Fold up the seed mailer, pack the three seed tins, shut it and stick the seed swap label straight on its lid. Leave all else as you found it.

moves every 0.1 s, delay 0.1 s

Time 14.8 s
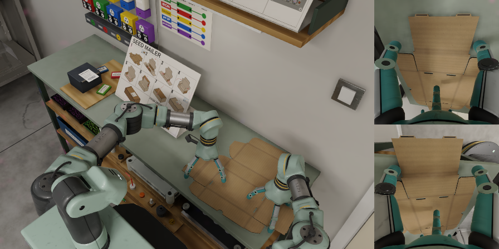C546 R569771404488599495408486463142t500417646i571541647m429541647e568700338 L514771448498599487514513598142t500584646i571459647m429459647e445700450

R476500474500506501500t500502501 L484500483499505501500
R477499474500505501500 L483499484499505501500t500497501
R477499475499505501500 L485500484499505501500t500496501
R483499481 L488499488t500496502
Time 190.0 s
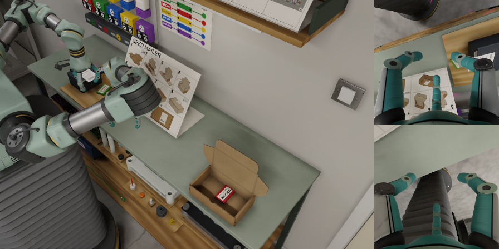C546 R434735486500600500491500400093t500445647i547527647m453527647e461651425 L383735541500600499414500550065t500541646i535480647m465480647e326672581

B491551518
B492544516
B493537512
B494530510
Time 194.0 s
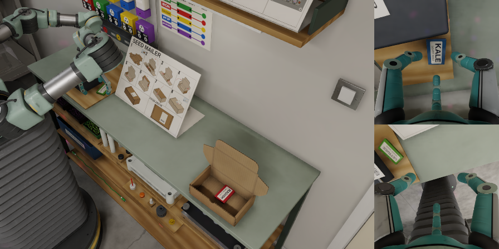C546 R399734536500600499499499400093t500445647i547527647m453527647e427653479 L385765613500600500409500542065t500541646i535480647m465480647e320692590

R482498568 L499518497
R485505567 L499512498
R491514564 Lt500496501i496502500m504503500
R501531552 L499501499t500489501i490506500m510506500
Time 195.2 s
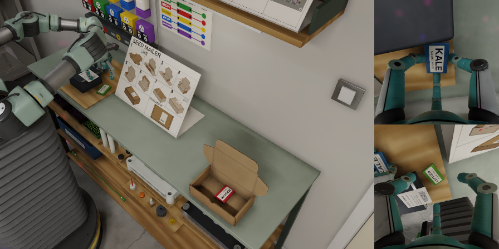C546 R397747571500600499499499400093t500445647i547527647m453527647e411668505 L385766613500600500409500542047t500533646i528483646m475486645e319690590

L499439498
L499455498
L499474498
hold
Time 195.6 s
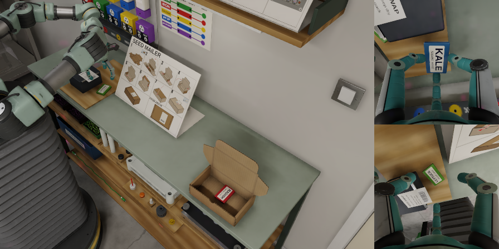C546 R397747571500600500499500400093t500445647i547527647m453527647e411668505 L385748613500600501409500542047t500533646i528483646m475486645e318681590

Li491509497m506504498
hold
hold
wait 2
R500497497 Lt500491497i491510496
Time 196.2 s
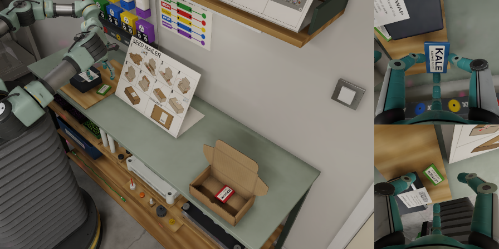C546 R397748571500600500499500400093t500445647i547527647m453527647e411668505 L385747612500600500409500542047t500533646i528484646m475486645e318680590

L499498497
hold
hold
hold
R499516497 L490484488500508500500
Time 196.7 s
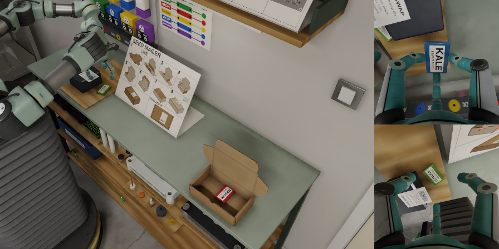C546 R397747571500600500499500400093t500445647i547527647m453527647e411668504 L385747612500600500409500542047t500534646i528484646m476486645e318680590

R499532496 L479470476500516500500
R498548495 L469461463500522500500
R497549495 L464464455500525500500i491510496m504504498
R498542496 L462475449500525500500
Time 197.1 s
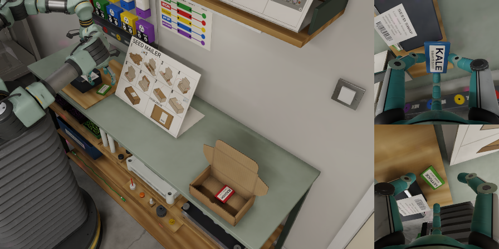C546 R397759570500600500499500400093t500445647i547527647m453527647e412676505 L378738603500600501419500559047t500534646i528484646m475486645e307673594

R499532497 L462485445500526500500
R500524498 L463493442499526500500
R500519498 L463497441499526501500
R500513498 L463498441499526501500
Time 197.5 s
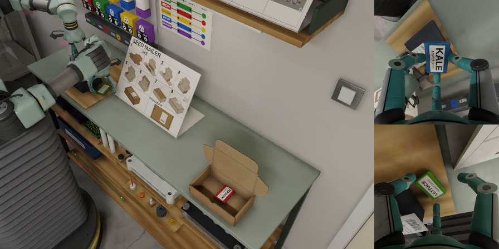C546 R396769570500600500499500400093t500445647i547527647m453527647e412682506 L366735586501600501439500579047t500534646i528484646m475486645e296669597

Rt500504500i497498500m503498500 L463499441499526501500
Rt500511500i490494500m509495500 L463499441499526501500e488495501
Rt500503500i495497500m504497500 L465499444500524501500i491510496m504503499
Rt500507499i491495499m510494499 L474499459500517501500
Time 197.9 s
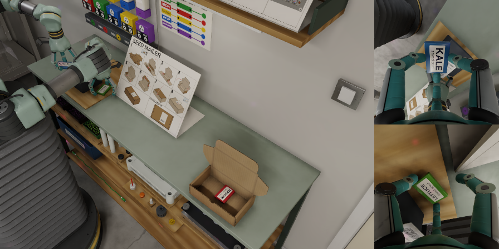C546 R396771570500600500499500400081t500452647i541524647m457525647e412684507 L354735568501600500464500593047t500534646i528484646m475486645e291668597

R501498499t500509498i489494498m513492498 L486499476
R501492499m512493498 L495499491499504500500
R500482499t500512498i491495498m511491498
R499465499t500512499i495497499m510488498
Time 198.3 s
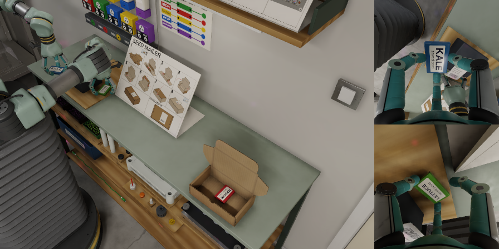C546 R396770570500600500499500400070t500454646i531518645m462526646e412684507 L351735562500600500471500596047t500534646i528484646m475486645e290667597

R499451498t500511499 L500498498
R499441498t500508500i501500501m507488499
R500440498t500506499i504502501m505489499
R500456498t500505499i506503501m503490499 Lm503503499
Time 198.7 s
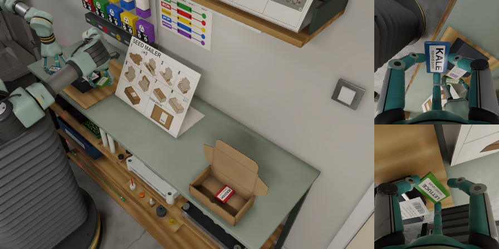C546 R396756570500600500499500400068t500454647i529517645m461526646e412675505 L351735562501600500472500596047t500534646i528484646m475486645e290667597

R500474498t500504499i506503501m503493499
Rt500506499i502501500m505492499
Rt500510499i496498499m510489498
Rt500511499i494497499m512488498
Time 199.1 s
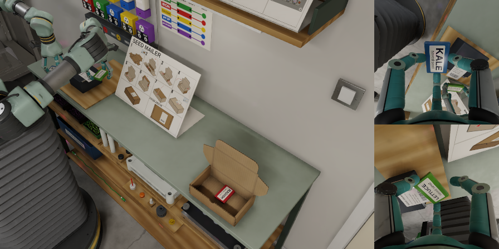C546 R396747570500600500499500400073t500453646i534519645m459525646e412668504 L351735562501600500472500596047t500534646i528484646m475486646e290667597

Ri494497499
R497495495500504500500i497498500
R492488490500511500500t500509499i500500501m509488498
R488481486500519500500t500507499i504502501m506490499
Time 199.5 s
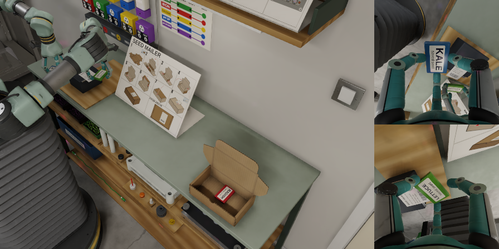C546 R396747570500600500497500400067t500454647i528516645m460525647e412668504 L351735562500600500472500596047t500534646i528484646m475486646e290667597

R485477482500523500500t500505499i505503501m504492499
R485476480500525500500t500504500i506503501m503493500
R486477477500525500500t500505499i504502500m504493499
R490480475500525500500t500509499i498499499m509490498
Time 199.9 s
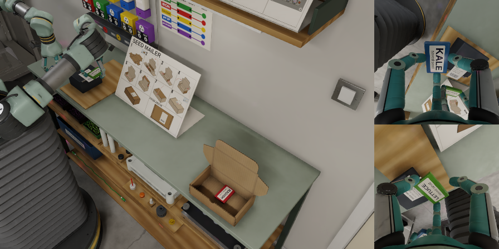C546 R392740565500600500473500404073t500453647i533519646m459524647e413662501 L351735562501600500472500596047t500534646i528484646m475486646e290667597

R495483472500525500500t500511498i494497498m512489497
R500488469500524500500i494497499m512489498e512484480
R504491468500524500500e515488478
R507495467500525500500t500510499i499499500m510488498e516491477
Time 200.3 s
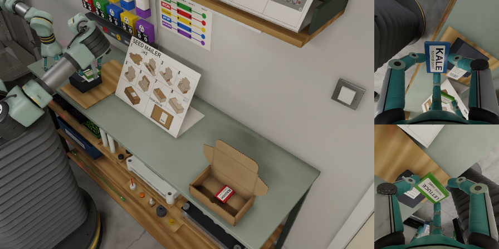C546 R390735556500600500448500415068t500454646i529517645m460525646e417657495 L351735562501600500472500596047t500534646i528484646m475486646e290667597

R509497467500525500500t500508499i502501500m507489498 Lm502503499
R510499467500525500500t500506499i504502501m505490499
R511499467500525500500t500505499i505503501m504492499
R511499467500525500500
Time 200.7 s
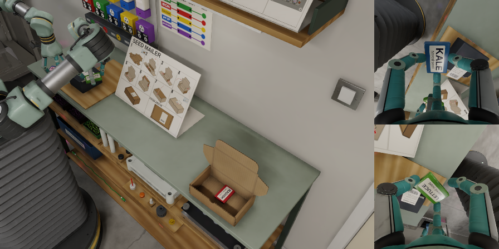C546 R393735545500600500424500435071t500453646i531518645m459524646e423653485 L351735562500600500472500596047t500534646i528484646m475487646e290667597

R511498467500525500500t500509499i499500500m509490499
R510498467500525500500t500511499i495497499m511488498
R510499468500524500500m512488498
R510499468500524500500
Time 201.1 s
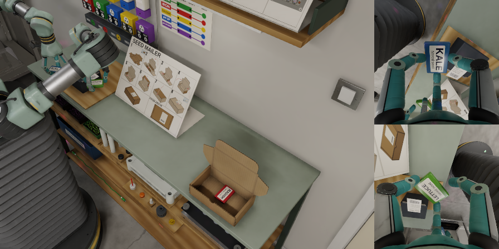C546 R397734535500600500409500458068t500454646i529517645m459524647e429652476 L351734562501600500472500596047t500534646i528484646m475487646e290667597

R510499468500524500500t500509499i500500501m510489498
R510498468500525500500t500507499i503502501m506490499
R510498467500525500500t500506499i505503501m504492499
R510499467499525500500t500505500i505503501m504493500
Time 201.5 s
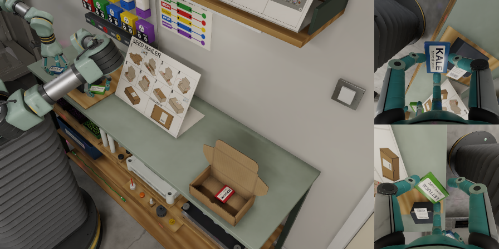C546 R400734526500600501402500481069t500454647i530517645m459525647e432652469 L351735562500600500472500596047t500534646i528484646m475487646e290667597

R510499467499525500500m504493499
R510499468499525500500t500508499i499499499m509490498
R510498468500525500500t500510498i495497498m512489497 L499499499
R508498474500520500500t500511498i494497498m513489497
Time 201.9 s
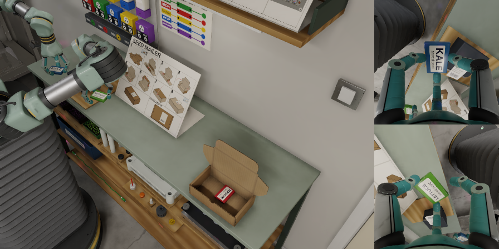C546 R403734516500600500400500509071t500454647i532518646m459524647e436653460 L351734562500600500472500596047t500534646i528484646m475487646e290667597

R505499482500513500500m512488498
Rt500509499i500500501m509488499
Rt500507499i503502501m506489499
Rt500505499i505503501m504491499
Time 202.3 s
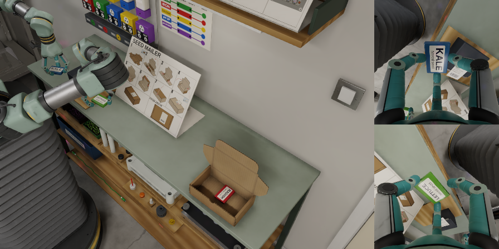C546 R405734510500600500403500523068t500454647i529517645m460525647e438653452 L351735562500600500472500596047t500534646i528484646m475487646e290667597

Ri506503501m504493499
Ri503502501m505492499
Rt500509499i497498499m510490498
R499499500t500511499i494496499m512488498
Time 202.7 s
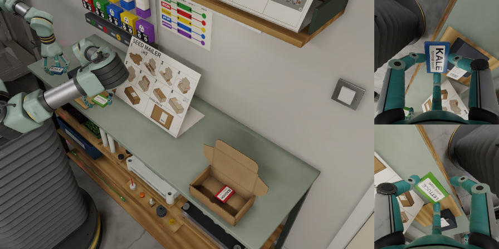C546 R405735511500600500403500523072t500454646i533519646m459524647e438653453 L351735562500600500472500596047t500534646i528484646m475487646e290667597

hold
hold
Rt500508499i501501500m509489498
Rt500506499i504503501m506491499
Rt500505499i506504501m504492499
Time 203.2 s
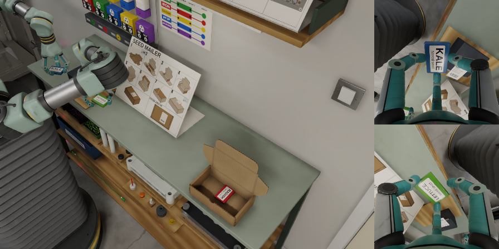C546 R405735511500600500403500523068t500454647i529516645m460525647e438653453 L351735562500600500472500596047t500534646i528484646m475487646e290667597

Rt500504500i506503501m504494500
Rt500506499i501501500m506492499
Rt500510499i495497499m511489498 B500497500
Rt500511498m512488497 B500492500
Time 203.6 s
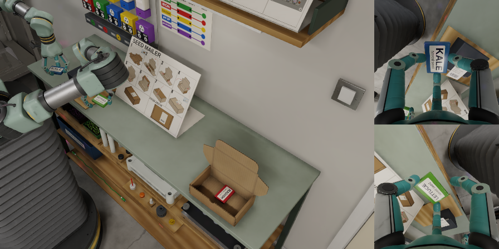C546 R405735511500600500403500523073t500454647i534520646m459525647e438653453 L351735562500600500472500596047t500534646i528484646m475487646e290667597

Ri495497499 B499486500
Rt500510499i499499500m511489498 B498480500
Rt500507499i502501500m508490499 B498474500
Rt500506499i505503501m505491499 B498468501
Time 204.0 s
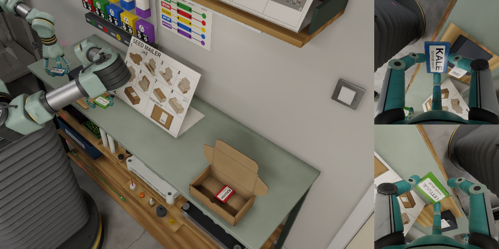C546 R408735508500600499403500523068t500454647i528516645m460525646e441653449 L354735559501600500472501596047t500534646i528484646m475487646e294667594

Rt500504500i506503501m503493500 B498462501
B497456500
Rt500508499i499499500m508490499 B497452500
Rt500511499i494497499m512489498 B497447500
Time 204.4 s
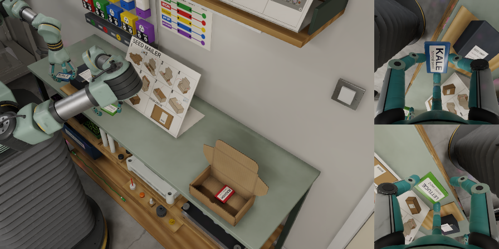C546 R420735495500600499403500523073t500453647i534519646m458524647e454653435 L365735547501600500472500596047t500534646i528484646m475487646e307667579

Rt500511498m513489497 B497443501
Rm512488497 B496439501
Rt500508499i501500500m509489498 B495435501
Rt500506499i504502501m505490499 B495432500
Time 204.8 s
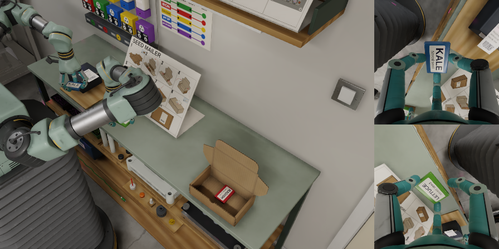C546 R436735479500600499403500523067t500454647i528516645m460525647e471653418 L381735530501600500471500596047t500534646i528484646m475487646e323667562

Rt500505499i506503501m504492499 B496429500
Rt500504500i506503501m503493500 B496427500
Rt500506499i502501500m505492499 B495424501
Rt500509499i496498499m510490498 B495423501
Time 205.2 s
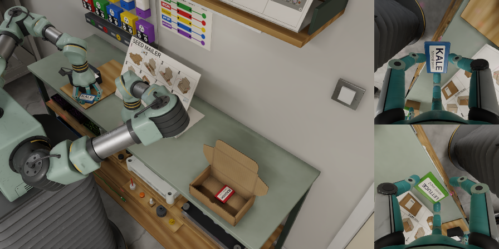C546 R453734460500600500403500523072t500454647i533519646m459525647e486653403 L398735512501600500471500596047t500534646i528484646m475487646e337667546

Rt500511498i493496498m513489497 B495422501
B495422500
Rm511488498 B495422501
Rt500508499i501501501m508488499 B495423501
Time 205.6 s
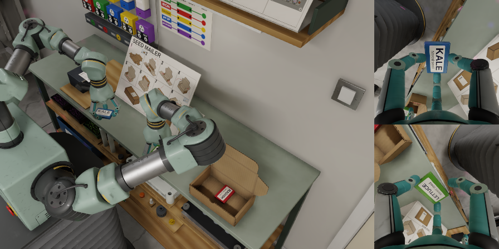C546 R474735438500600500403500523068t500454646i529516644m460525646e507653380 L419735489500600500471500596047t500534646i528484646m475487646e358667524

Rt500506499i504503501m505490499 B495424501
Rt500505500i506504502m504492500 B495426500
Rt500504500i506503501m504493500 B496428500
Rt500506499i501501500m506491499 B496430501
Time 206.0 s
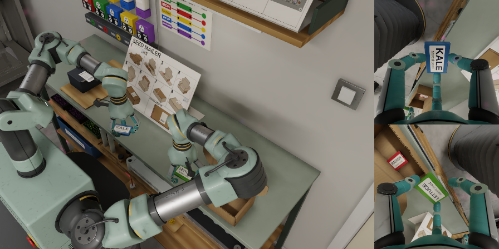C546 R495735416500600500403500522071t500454647i531518646m459525647e528653358 L440735467500600500471500596047t500534646i528484646m475487646e379667501

Rt500510499i496497499m511489498 B496433501
Rt500511498i494496498m513489497 B496436501
Ri495497499 B496440500
Rt500510499i498499500m511488498 B496444500
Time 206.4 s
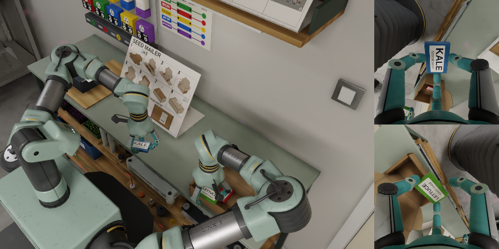C546 R516735394500600500402500522068t500454647i529517645m460525647e551653335 L461735445500600500471500596047t500534646i528484646m475487646e402667477

Rt500507499i502501501m507489499 Lm503502500 B496449500
Rt500505499i505503501m504490499 B497454501
Rt500504499i506504501m503492499 B498459501
Rt500504500i505503501m503494500 B498465500
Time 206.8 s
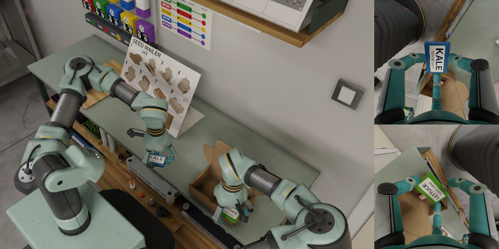C546 R528735381500600500402500522069t500454647i530517645m460525647e561653324 L473734432500600500471500596047t500534646i528484646m475486646e412667466

Rt500508499i499500500m508492499 B498470500
Rt500511499i494497499m512490498 B498476500
Ri493496498m513489497 B499482500
B499489500
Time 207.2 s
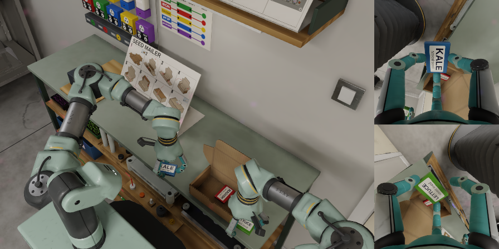C546 R538735371500600500402500522070t500454647i530518645m460525647e571653314 L483735422500600500471500596047t500534646i528484646m475486646e422667456

Rt500507499i501501500m508489498 B500494500
Rt500506499i505503501m504491499
Rt500504500i507504502m503492500
hold
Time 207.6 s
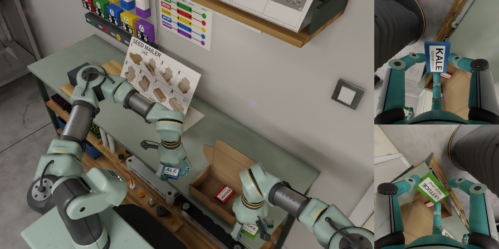C546 R539735370500600500402500522070t500454647i531518645m460525646e572653312 L484735421500600500471500596047t500534646i528484646m475486646e423667455

Rt500507499i500499500m507491499
Rt500511498i494496498m512489497
Rm513489497
hold
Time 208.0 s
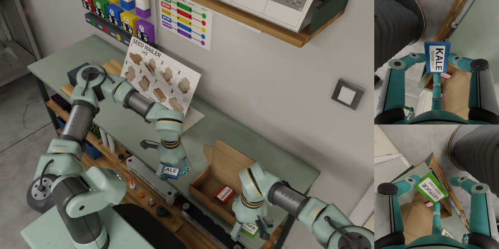C546 R539735370500600500402500522069t500454647i530517645m460525647e572653312 L484735421500600500471500596047t500534646i528484646m475486646e423667455

Rt500509499i500500501m509489499
Rt500507499i504502501m505490499
Rt500505499i505503501m504492499
Rt500504500i506503501m503493500
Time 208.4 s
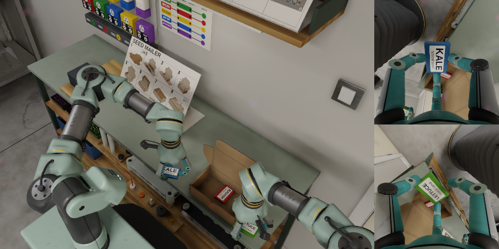C546 R539735370500600500402500522069t500454647i530517645m460525647e572653312 L484735421500600500471500596047t500534646i528484646m475486646e423667455

Ri503502500m505492499
Rt500509499i497499499m510490498 L500499499
Rt500511498i493497498m513489497 L515502497
Ri494497499 L534506494
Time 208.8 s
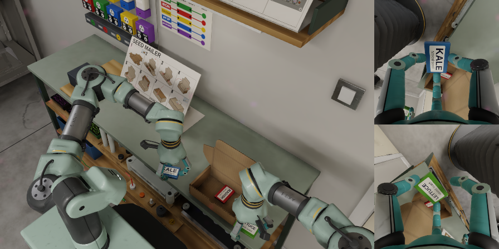C546 R539735370500600500402500522071t500454647i532519645m459524646e572653312 L484735421500600500471500596047t500534646i528484646m475486646e424667455

Ri497498500m511488498 L552509491
Rt500508499i501500501m508488499 L561511489
Rt500506499i504502501m505490499 L564511489
Rt500505499i506503501m504492499 L563511489
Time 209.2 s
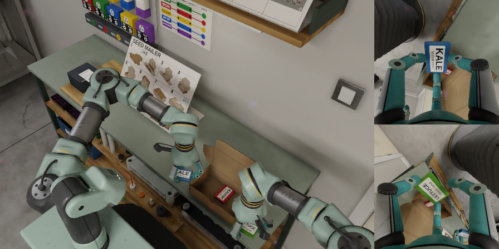C546 R539735370500600500402500522068t500454647i529517645m460525647e572653313 L500738419500600500471500596047t500534646i528484646m475486646e441670451

Rt500504500i506503501m504493500 L562513490
Rt500506499i502501500m506492499 L559516492
Rt500510499i496498499m511489498 L551526499500499499500
Rt500511499i493496499m512488498 L541538506
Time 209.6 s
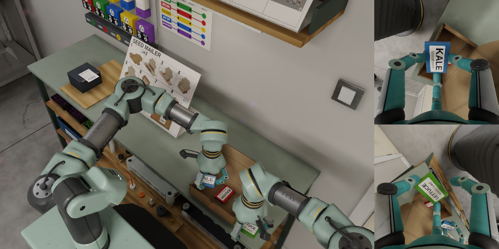C546 R539735370500600500402500522073t500454647i534519646m459525647e572653312 L520742416500600500471500596047t500534646i528484646m475486646e458674444

Rm512488498 L528550511
Rt500509499i498499500m511488498 L518556512
Rt500507499i503502501m507490499 L509551509
Rt500505499i505503501m505491499 L503540506
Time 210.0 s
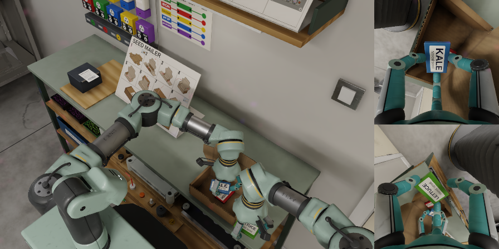C546 R539735370500600500402500522067t500454647i528516645m460525647e572653312 L530758419500600499470501595047t500534646i528484646m475486646e464685440

Rt500504499i506504501m504493499 L501529502
Rm504494499 L499523501m502503498
Rt500508499i500500499m507492499 L499516501
Rt500511499i494496499m512489498 Lt500492498i492508497m502503499
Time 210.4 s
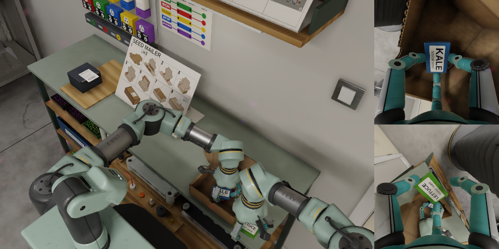C546 R539735370500600500402500522073t500453647i534520646m459524647e572653312 L530769420500600500470500595047t500534646i528484646m475486646e465692440

L499502500t500497499i497504499m501501500
Ri495497499 Lt500501500i501500500m500500501
Rt500508499i501500500m509489498 Lt500502500i502499500m499499500
Rt500506499i504502501m506490499 Lt500503500i503499500m497498500
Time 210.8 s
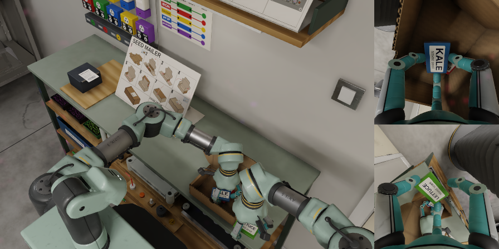C546 R539735370500600500402500522067t500455647i528516645m460525647e572653312 L531770420500600500470500595049t500535646i529484646m474486646e465692440

Rt500505499i506504501m504492499 Lt500504500i503498500m496497500
Rt500504499i506504501m503493499 Lt500506500i504498500m492495500
Ri503502500m504493499 Lt500506500i503498500
Rt500509499i497498499m509490498 Lt500502500
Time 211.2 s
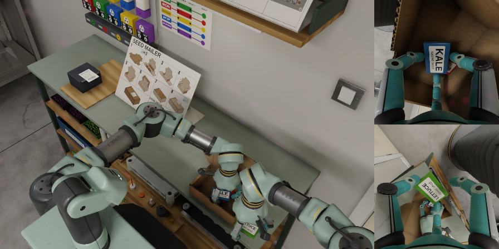C546 R539735370500600500402500522072t500454647i533519646m459525647e572653312 L531770420500600500470500595058t500539646i532482646m470483646e465692440

Rt500511499i493496499m512489498 L499493500t500499500m498498500
Rm512489498 L499486500
L498476499
Rt500508499i501501500m508489498 L496468497
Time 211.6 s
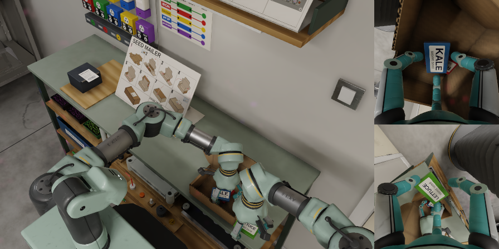C546 R539735370500600500402500522068t500455647i528516645m460525646e572653312 L531768420500600500470500595064t500541646i534481646m465480646e465690440

Rt500506499i505503501m505491499 L495462496
R498499501t500504499i506503501m504492499 L493460495
R494501516i506503501m503493500 L481462497
R489505536t500506499i502501500m505492499 L464467499
